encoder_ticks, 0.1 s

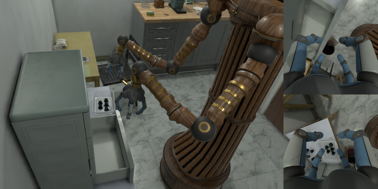R joints 24 17 2 101 6 -106 -139, 650 -483 916, 24 0 -97, -41 91 -10, 75, tips 0 -47 179, 47 0 179, 0 47 179, -47 0 179. L joints 34 57 -81 108 51 -103 135, 659 67 1029, 16 -1 -99, -31 -95 -4, 80, tips 0 50 179, 50 0 179, 0 -50 179, -50 0 179. Torso joints 472. Camera 894 948 1909, -25 -73 -64, -96 27 7
2322,2242,2073,3199,2113,846,467,75,0,-47,179,47,0,179,0,47,179,-47,0,179,2440,2691,1127,3274,2629,879,3587,80,0,50,179,50,0,179,0,-50,179,-50,0,179,472

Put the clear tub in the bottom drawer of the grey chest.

2311,2255,2061,3165,2128,888,438,75,0,-47,179,48,0,179,0,48,179,-48,0,179,2391,2717,1116,3237,2626,927,3556,80,0,49,180,49,0,179,0,-49,179,-50,0,179,473
